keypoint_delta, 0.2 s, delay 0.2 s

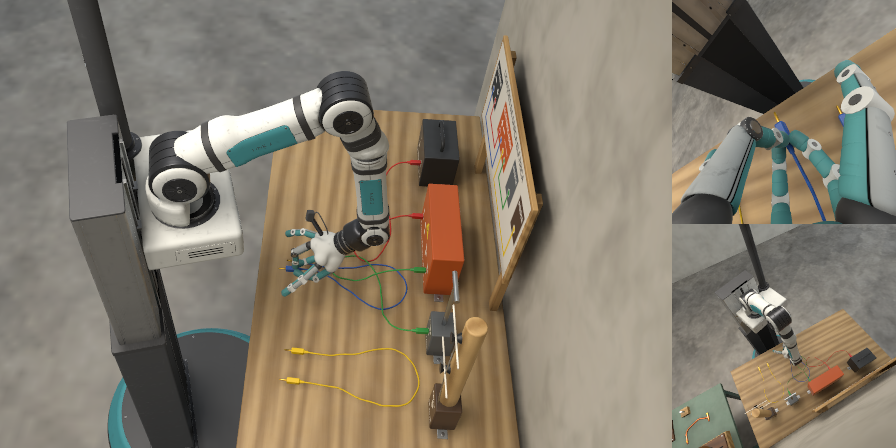R -31 1504 1031, -73 68 0, 68 73 -1, 4, tips 0 -3 137, 89 -29 145, 12 5 142, -12 6 142, -89 -29 145. Base. Camera 1600, 4 79 61, 100 -5 0

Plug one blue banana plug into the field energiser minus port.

R500472534519511443513504451t500501499i499500500m489497495r511497495l500501499 B500500500
